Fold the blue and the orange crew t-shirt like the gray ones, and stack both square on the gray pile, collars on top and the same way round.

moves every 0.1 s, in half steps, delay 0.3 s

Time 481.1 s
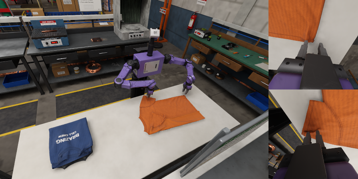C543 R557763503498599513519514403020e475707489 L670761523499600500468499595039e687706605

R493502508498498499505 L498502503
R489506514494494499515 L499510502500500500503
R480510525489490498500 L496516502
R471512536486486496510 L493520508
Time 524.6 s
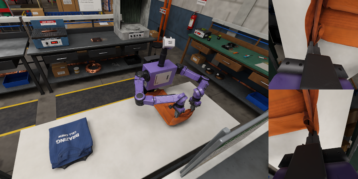C543 R609737419506599488542487410004e523698433 L653737440506599488459513590003e696701514

B432500500
B431500499
B433500499
B437500499
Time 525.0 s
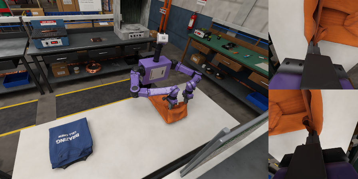C543 R599737442506599488542486410004e513698456 L642737463506599488459514590003e686701536

B444500500
B453500500
B463500500
B474500500
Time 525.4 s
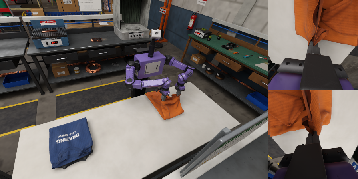C543 R586736471506599487542486410004e499698486 L629736491506599487459514590003e672701567

B485500500
hold
hold
hold
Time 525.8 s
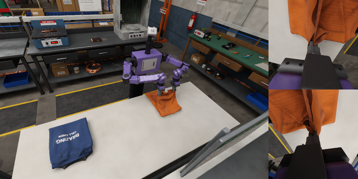C543 R580736483506599487542486410004e495698496 L624736504506599487459514590003e668701577

hold
hold
hold
hold
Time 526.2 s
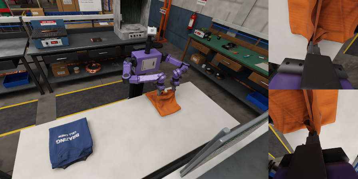C543 R580737484506599488542486410004e494698497 L623737504506599488459513590003e667701578

hold
hold
hold
hold
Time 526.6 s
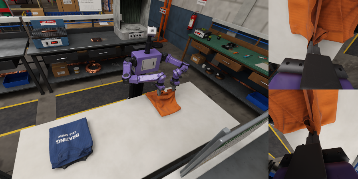C543 R580736484506599487542486410004e494698497 L623736504506599488459514590003e667701578

hold
hold
hold
R496500507498500499500 L496500507498500499500
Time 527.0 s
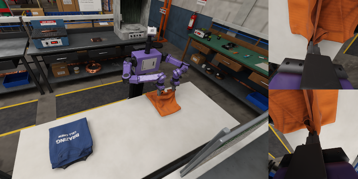C543 R580737484506599487542486410004e494698497 L623737504506599488459514590003e667701578

R492500516497500498500 L492500516497500498500
R485500528493500496500 L487500529492500498500
R481500540490500497500 L482500538490500497500
R477500545489500495500 L478502543489500495500
R476502547489500495500e470502503 L477502545490498494500
R477504545489500495500e475506503 L478502543490498494500
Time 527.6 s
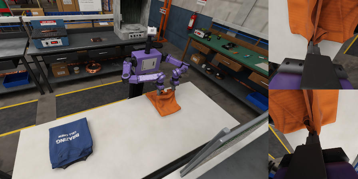C543 R579737486507599486542484410004e493698497 L622737506507599486459515590003e668702579

R478506543489500495500 L480504541489498495500
R480510541489500495500 L481508540489500495500
R481516540489500495500 L481516540487500494500
R482522538489500495500 L482524538487500494500
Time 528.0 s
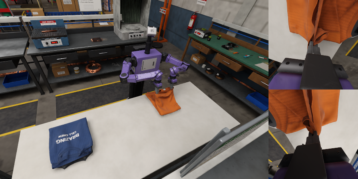C543 R576737492509597480541478412004e488698498 L619737513509598480459522589003e670703582

R483530536487500494500 L483530536487500494500
R484536535488500493500 L484536535487500494500
R484540535488500493500e480528506 L484540535487500494500
R484542535487500494500e482532506 L482542534487500494500
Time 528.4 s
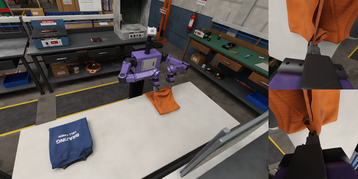C543 R573739498512596474540471413004e484698498 L616739519512596474460529587003e672705586

R484542535487500494500 L484542535487500494500
R485542533487500494500 L483542532488500493500
R486540531489500495500 L485540533488500493500
R486540531489500495500 L486540531489500495500
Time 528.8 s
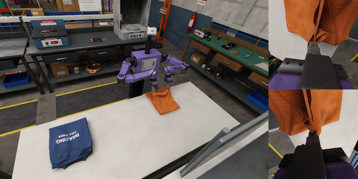C543 R570745504515593467539464415004e481702499 L614745524515593467460536585003e673708589

R486538531489500495500 L486540531489500495500
R486540531490500494500 L487540529489502495500
R487538529490500494500e493530508 L487538529489502495500
R489534526491500495500 L489534526490500497500
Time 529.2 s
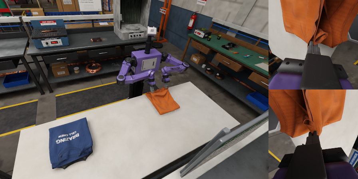C543 R568751508518590461538457418004e480705500 L611751529518591462462543582003e673711592

R490528520492500498500 L490526520493500496500
R494518513 L494518513
hold
L498504503
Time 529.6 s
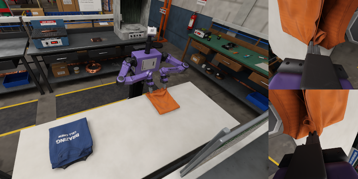C543 R566757513520588456537452420004e479709501 L609757533520588456463548580003e674714594

hold
hold
hold
hold
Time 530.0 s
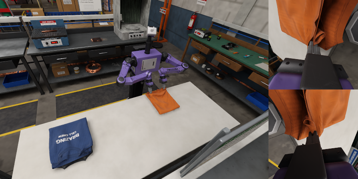C543 R565759514521587454536450421004e479711501 L609759535521587455464550579003e673715594

R498504503503500499500 L498504503502500501500
R495510509504500500500 L497510510503500502500
R492518516508500502500 L492518516507500504500
R488524523511500505500 L490524524509500505500
R488528528513500506500 L488528528513500506500
R487530529513500506500 L487530529513500506500
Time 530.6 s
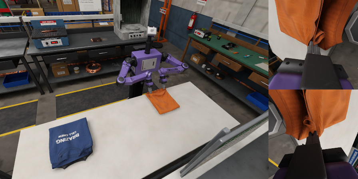C543 R565760515521587456536451421004e479711501 L608760535521587456464549579003e673715594

R487530529515500507500 L488530528515500507500
R488530528515500507500e500514504 L488530528515500507500
R490526524512500507500e501514503 L490526524513500506500
R490522520510500506500e500514504 L490522520510500506500
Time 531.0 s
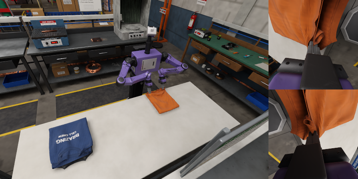C543 R563764519518590461538457418004e478712502 L606764539518590461462543582003e673717595

hold
L496508507503500502500
R498502503 L498502503
hold
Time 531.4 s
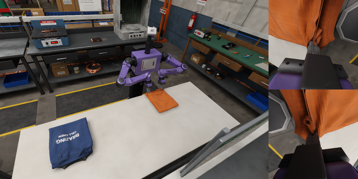C543 R561768523515593467539464415004e478714502 L605768543515593467461536585003e673719596

hold
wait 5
R499500502500500500508 L499500502500500500510
R499500502500500500515 L499500502500500500516
R498500503 L498498503
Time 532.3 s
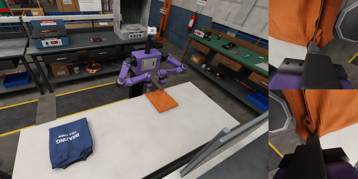C543 R561769523514594468539465415004e478715502 L604769544515594468461535585003e673719596

R498500503500500500507 L500498504500500500507
R500498504 L500498504
R500498504 L500500504
hold
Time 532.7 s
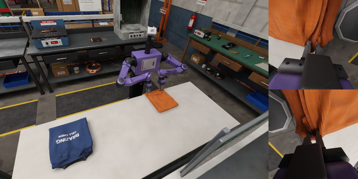C543 R561769523514594468539465415019e478715502 L604769544515594468461535585019e673719596

R498500503 L499500502
R496496507506500501500 L496496507506500501500
R493492512513500506500 L494490513513500506500
R490482520521500508500 L490482520522500511500
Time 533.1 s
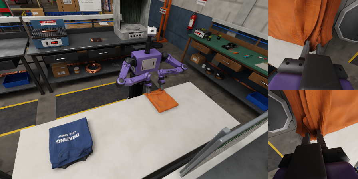C543 R561769524514594468539465415026e478715502 L604769544515594468461535585026e673719596

R490474524528500512500 L489474526527500514500
R489466526529500513500 L489466526529500513500
R489460522528500512500e501474494 L491462523528500512500
R491460515522500511500 L494462517523500509500
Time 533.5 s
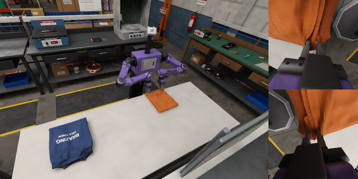C543 R560768526513595473540470413026e478713502 L603768546513595473460530587026e673719596

R492466509518500509500 L497466512518500509500
R494476506 L499476506
hold
hold
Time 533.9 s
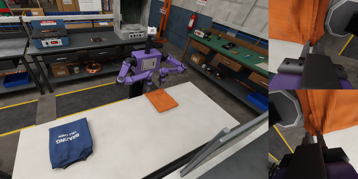C543 R558762529506599487541485410026e478709501 L602762550506599487459514590026e673717595

hold
R500500500
hold
R501500498
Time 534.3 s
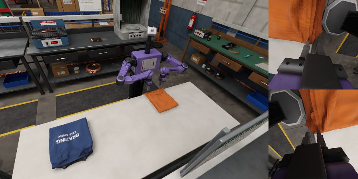C543 R557759530504600492542491410026e478707500 L602759550504600492458509590026e673716594

R506498490502500501500 L503498490502500501500
R512498479 L508496479
R522496464503500502500 L514496462503500502500
R529496452505500503503e514504497 L521494447506500501503
R534496444506500501500 L524496437506500501500
R536496440506500501500 L524496433506500501500
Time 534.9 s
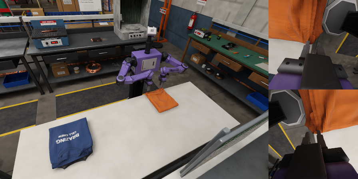C543 R558759529504600492542491410026e479707500 L602759549503600492458508590026e673716594

R537498436506500501500 L525500431505500503500
R538500437e525508497 L525502431505500503500
R538506437503500502500 L527506430
R540512435503500502500 L527510430503500502500
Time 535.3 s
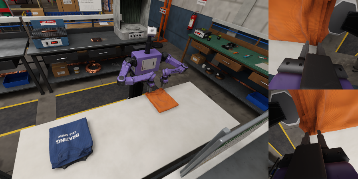C543 R563759521502600495542495409029e481707500 L606759541503600495458505591029e672715591

R538518437503500502500 L525518431
R535524439503500502500 L523524435503500502500e482512475
R529532448 L521532443
R525540455 L517540452
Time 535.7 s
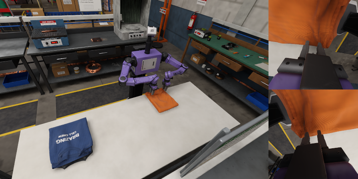C543 R569759511501600498542498409029e485708499 L609759530501600498458502591029e670714587

R518552466e516536508 L515550464
R514560478e511540509 L510558476
R507556488e505538510 L506556487
R504548493 L501550494
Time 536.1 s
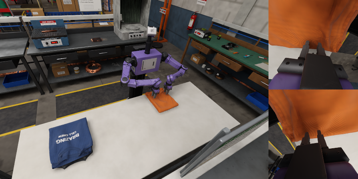C543 R574765502500600500542500409029e491712499 L613765520500600500458500591029e667717583

R501530498 L501532498
R500518500 L500518500
hold
hold
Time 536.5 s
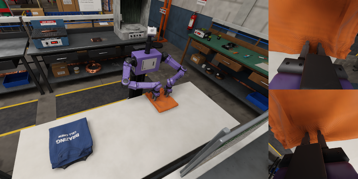C543 R575772500500600500542500409029e492716500 L614772517500600500458500591029e666720583

hold
hold
hold
hold
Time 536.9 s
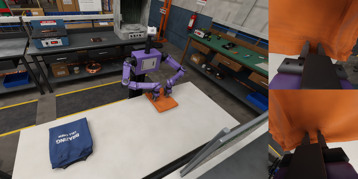C543 R575773500500600499542499409029e491717501 L614773517500600499458501591029e666720584

hold
R498506503 L500508504
R495506509502500501500 L497508510
R491506518 L492508516
R487508525502502501500 L490508524503502499500
R485506533 L487508529
R482506534 L486508531
R482506534502502501500e486506503 L486508531502502501500
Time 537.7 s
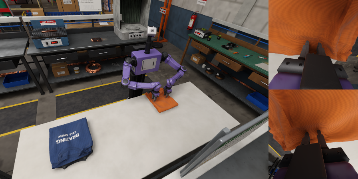C543 R575773501500600499542499409029e491716501 L613773518500600499458501591029e666721584

R482508534 L485508533502502501500
R484508535502502501500 L485508533
R484506535502502501500 L485508533503504499500
R484506535502504501500 L486508534
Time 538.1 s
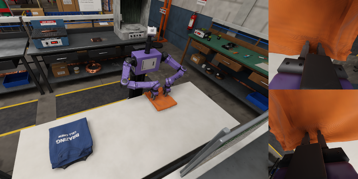C543 R573773505501600499541499409029e489716501 L611773523500600499459501591029e667721585

R482506534 L487508532
R484508530 L488508528502502501500
R487508525 L490508524
hold
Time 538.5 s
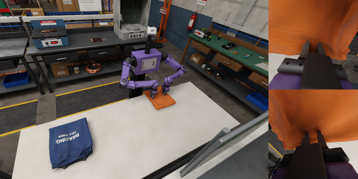C543 R570773510501600499539499408029e487716501 L609773527500600499461501592029e668721587

R494506510
hold
hold
hold
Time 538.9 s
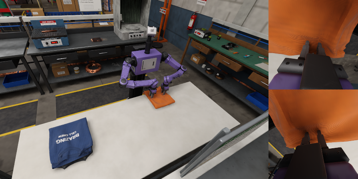C543 R569773514501600499539499408029e485716501 L608773530500600499461501592029e668721589

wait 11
R499496502e499506502 L500496504501500498500
R499484502500498500500 L499484506499498497500
R499466497496494500500 L499466506497494498500
R500450493492492498506 L501452505493492496506
R502442485484494492500 L505442499484494492500
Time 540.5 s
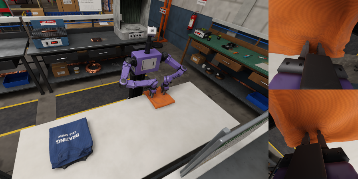C543 R569773514501600499539499408029e485716501 L608773530500600499461501592029e669721589

R503442480476496490507 L511442493477496488505
R504450474469500486500e485480498 L518448483469498486500
R504458470465500484508e483490501 L522458479465500484508
R506468471464500483500e484500504 L522468476464500483500
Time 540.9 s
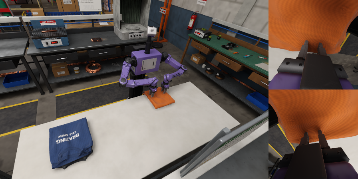C543 R569767513502600496542495409035e485713500 L608767531502600496459505591035e670719589

R508476472464500483508 L519478476464500483508
R507484474464500483500 L515484479463500484500
R506490475464500483503 L514490481463500484504
R505494480467500485500 L510492483469500486500
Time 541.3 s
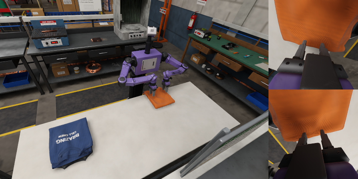C543 R569760508511597477541474412057e482710500 L611760528511597477459526588057e672714591

R505496484474500489500 L508496486475500487500
R503498490483500494500 L505496491484500492500
L503500495
hold
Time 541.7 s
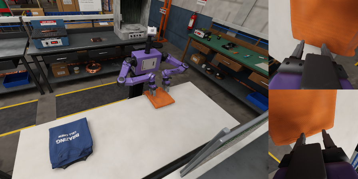C543 R570758505518590461538457418060e480711501 L613758525518590461462543582060e673714593

R501500498498500499500
hold
hold
hold
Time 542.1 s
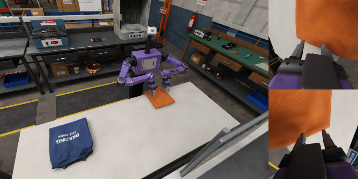C543 R571758504521587454537450422060e480711501 L614758524521587455463550579060e673714593

hold
B493500500
B481500500
B466500500
B454500500
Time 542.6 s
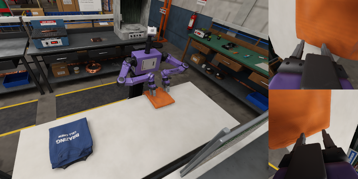C543 R571758504521586454536450422060e480712501 L614758524521587455463550579060e673714593

B444500500
B438500500
B436500500
B437500500
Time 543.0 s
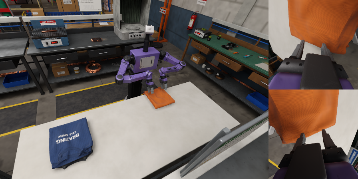C543 R565758517521586454536450422060e475712512 L608758537521587455463550579060e668714605

B442500500
B449500500
B460500501
B473500501
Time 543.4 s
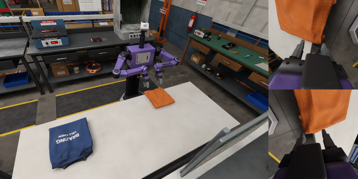C543 R554758542521586454536450422060e464712536 L597758562521587455463550579060e658714628

B487500500
hold
hold
hold
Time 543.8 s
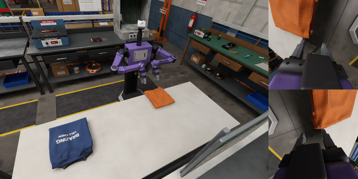C543 R548757556521586454536449422060e457712552 L591757576521586454463550578060e650714645

hold
hold
hold
hold
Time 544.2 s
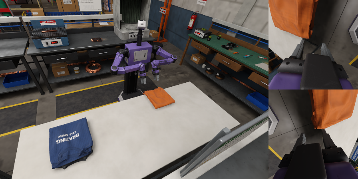C543 R548758555521586454536450422060e457712553 L591758575521587455463550579060e650714645

R499506497495500497504 L501506498495500497503
R498512499487500494510 L500512500487500494509
R497520501477500491500 L497520501477500488500
R497528501469500486506 L497528498469500486506
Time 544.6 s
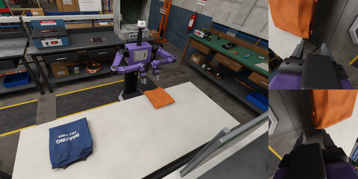C543 R548758555521586454536450422060e457712553 L591758575521587455463550579063e650714645

R497534501464500483500 L497534498464500483500
R497536501462500482506e491542515 L496536500461500483506
R497536501460500481500e494544517 L496536500459500482500
R497534501460500481504e497542517 L497536501459502482504
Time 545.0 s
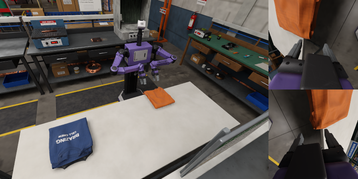C543 R547761555525579445534439428076e456714554 L591761575526579445467561572075e650716646

R499534502460500481500e501542517 L497536501460502481500
R499536502459500482500e507542516 L500536500460500481503
R499536502459500482500e517532510 L499536502460500481500
R499536502459500482505e527524505 L499536502459500482500
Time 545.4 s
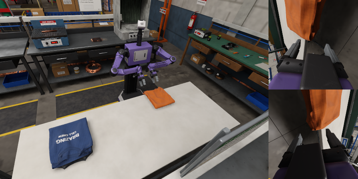C543 R547767555532563430526423443086e455720556 L590767575533563430473577557085e649720647

R501536503460498481500e542514497 L499536502459502482500
R501538503460498481500e559504491 L499536502459502482504
R502538501459498482500e573502488 L498536499459500482500
R500534500459500482503e577506493 L497536501459500482500
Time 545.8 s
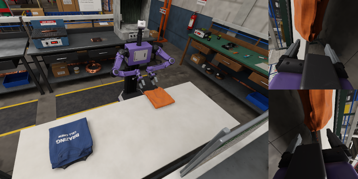C543 R547772555537544418518410460091e457725558 L590772575539544419482590540088e646725646

R500530500465500484500e566512500 L497532501465500484500
R500524500472500488500e549514504 L499524502473502486500
R502516501482500491500 L499514502482502491500
hold
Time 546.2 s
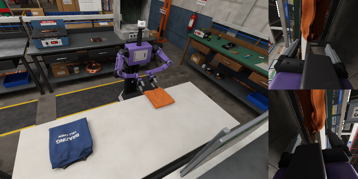C543 R547778555541521411509402481094e466726556 L590778575542522412491598519092e642732646

hold
R500500500
hold
hold
